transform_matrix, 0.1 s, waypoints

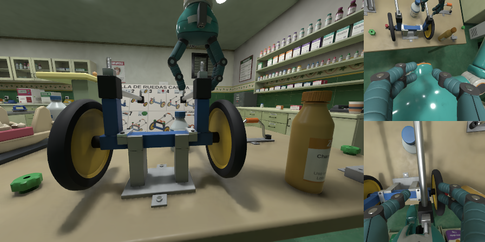R 484 -87 1118, 5 -1 -100, -4 -100 1, 50, tips 0 -34 146, 12 33 146, -12 33 146. L 183 81 1335, 33 -39 -86, -22 -92 33, 26, tips 0 22 145, 12 -21 146, -12 -21 146. Base. Head -8 9. Camera 199 -13 1074, 98 -14 -15, -14 -99 0
right matrix: 0.998 -0.040 0.049 0.484 -0.039 -0.999 -0.010 -0.087 0.049 0.008 -0.999 1.118; gripper: 0.050; thumb: 0.000 -0.034 0.146; index: 0.012 0.033 0.146; middle: -0.012 0.033 0.146
left matrix: 0.919 -0.220 0.328 0.183 -0.081 -0.918 -0.389 0.081 0.386 0.331 -0.861 1.335; gripper: 0.026; thumb: 0.000 0.022 0.145; index: 0.012 -0.021 0.146; middle: -0.012 -0.021 0.146
base: 0.000 0.000 0.000
head: -0.138 0.149

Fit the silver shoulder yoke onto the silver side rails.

right matrix: 0.999 -0.034 0.037 0.485 -0.034 -0.999 -0.001 -0.093 0.037 0.000 -0.999 1.152; thumb: 0.000 -0.035 0.145; middle: -0.012 0.032 0.146
left matrix: 0.919 -0.218 0.329 0.182 -0.080 -0.919 -0.386 0.081 0.386 0.328 -0.862 1.334; gripper: 0.027; thumb: 0.000 0.023 0.145
base: 0.000 0.000 -0.001
